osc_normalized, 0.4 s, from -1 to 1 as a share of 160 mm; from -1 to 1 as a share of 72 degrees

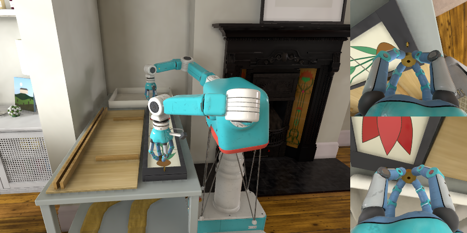R 484 -418 95, 1 1 -100, 88 -48 0, 21, tips 0 -16 123, 17 0 122, 0 18 123, -18 0 123. L 415 376 100, 0 0 -100, -35 94 0, 21, tips 0 17 122, 17 0 122, 0 -17 122, -17 0 122. Base. Camera 415 1133 562, -6 -93 -36, -100 7 0

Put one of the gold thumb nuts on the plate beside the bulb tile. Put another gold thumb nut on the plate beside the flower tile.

[-0.263, -0.127, 0.045, -0.005, -0.001, 0.464, 0.90, 0.000, 0.000, 0.000, 0.000, 0.000, 0.000, 0.000, 0.000, 0.000, 0.000, 0.000, 0.000, -0.059, -0.002, 0.008, 0.001, -0.003, 0.065, 0.91, 0.000, 0.000, 0.000, 0.000, 0.000, 0.000, 0.000, 0.000, 0.000, 0.000, 0.000, 0.000, 0.000, 0.000, 0.000]
